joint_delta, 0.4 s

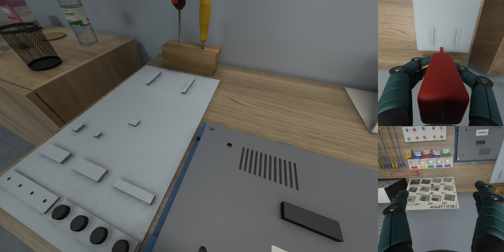R joints 150 92 -101 89 -61 115 119, 398 -388 485, 0 0 -100, 0 100 0, 126, tips 0 -75 146, 12 74 147, -12 74 147. L joints 109 57 -86 78 -76 88 133, 565 206 230, -2 2 -100, 0 100 2, 35, tips 0 27 145, 12 -25 146, -12 -25 145. Torso joints 454. Base. Head 22 49. Camera 179 29 237, 61 24 -75, 37 -93 0

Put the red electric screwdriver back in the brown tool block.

R501501500502500500501500 L491386499211491529326485t500454473i500538482m500537483 B500500500
